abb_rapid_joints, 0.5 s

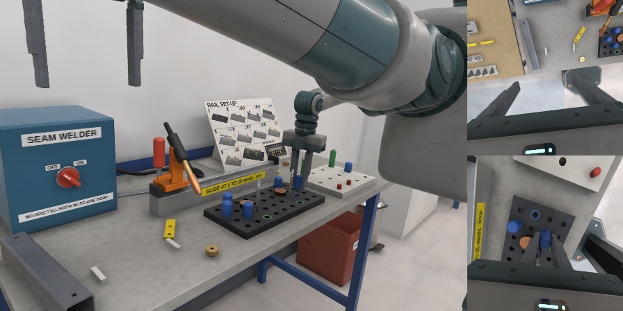R joints 81 40 -100 128 -105 82 -10, 451 -156 65, 0 0 -100, -99 -17 0, 28. L joints 160 77 -135 112 112 -108 32, 419 509 399, 0 0 -100, 0 -100 0, 128. Torso joints 775. Base. Camera -98 726 444, 67 -69 -28, -71 -71 6
T_ROB_R: MoveAbsJ [81.3,39.7,-100.0,127.8,-105.1,82.0,-9.8], vmax, fine, tool0;
T_ROB_R: g_MoveTo 27.5;
T_ROB_L: MoveAbsJ [160.3,77.1,-134.6,111.7,111.5,-108.0,32.4], vmax, fine, tool0;
T_ROB_L: g_MoveTo 128.0;
Set_torso [774.5];
Set_base [0.0,0.0,0.0];

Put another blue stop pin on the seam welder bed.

T_ROB_R: MoveAbsJ [80.3,39.5,-100.6,127.2,-106.3,81.4,-10.1], vmax, fine, tool0;
T_ROB_R: g_MoveTo 0.5;
T_ROB_L: MoveAbsJ [160.3,77.1,-134.6,111.7,111.6,-108.0,32.3], vmax, fine, tool0;
Set_base [0.0,0.1,0.0];
